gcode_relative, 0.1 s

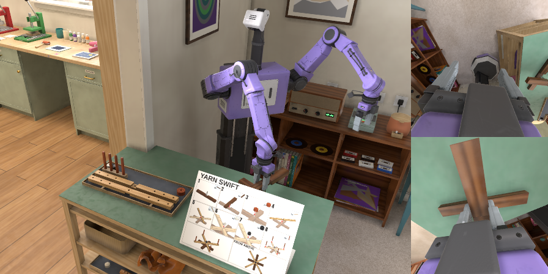R 514 -153 99, 0 0 -100, -92 -39 0, 39. L 465 390 302, 0 0 -100, 34 -94 0, 94. Base. Camera 1639 -832 1075, -82 29 -50, 32 95 3

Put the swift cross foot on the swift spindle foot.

T1 G91 G1 X-0.1 Y0.1 Z-1.0 A0.0 B0.0 C0.0 S28.0
